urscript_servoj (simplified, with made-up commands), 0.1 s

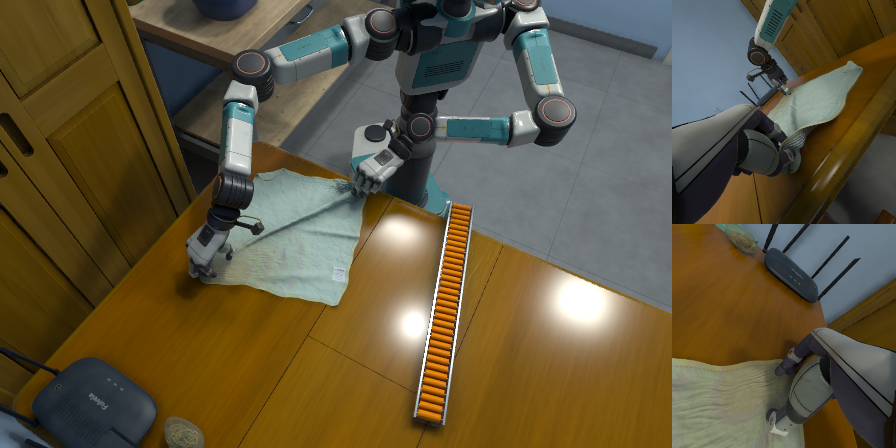R joints 78 85 -77 71 60 -58 59, 490 -725 774, 0 0 -100, 48 -88 0, 45, tips 7 2 121, 21 56 121, 5 68 121, -8 29 64, -17 31 56. L joints 86 -4 -99 106 22 -49 65, 364 -326 784, 14 -36 -92, -34 85 -39, 0, tips 18 -46 122, 24 -58 122, 6 -49 123, -8 -29 64, -17 -31 56. Torso joints 239. Camera 1126 -614 1791, -55 16 -82, 27 96 0
right: servoj([1.3663, 1.4855, -1.3497, 1.2470, 1.0420, -1.0105, 1.0346])
right: rq_move(131)
right: set_thumb([0.007, 0.002, 0.121])
right: set_index([0.021, 0.056, 0.121])
right: set_middle([0.005, 0.068, 0.121])
right: set_ring([-0.008, 0.029, 0.064])
right: set_little([-0.017, 0.031, 0.056])
left: servoj([1.5067, -0.0675, -1.7225, 1.8504, 0.3917, -0.8482, 1.1407])
left: rq_move(255)
left: set_thumb([0.018, -0.046, 0.122])
left: set_index([0.024, -0.058, 0.122])
left: set_middle([0.006, -0.049, 0.123])
left: set_ring([-0.008, -0.029, 0.064])
left: set_little([-0.017, -0.031, 0.056])
set_torso([0.239])

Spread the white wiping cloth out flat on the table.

right: servoj([1.3702, 1.4371, -1.3476, 1.0954, 1.0762, -0.9753, 0.9513])
right: rq_move(130)
right: set_thumb([0.006, 0.004, 0.121])
right: set_middle([0.004, 0.072, 0.123])
right: set_ring([-0.008, 0.029, 0.063])
right: set_little([-0.017, 0.031, 0.057])
left: servoj([1.4185, -0.1006, -1.6723, 1.7544, 0.3519, -0.7846, 1.0456])
left: set_thumb([0.021, -0.081, 0.099])
left: set_index([0.020, -0.040, 0.115])
left: set_middle([0.003, -0.029, 0.111])
left: set_ring([-0.008, -0.028, 0.064])
left: set_little([-0.016, -0.031, 0.057])
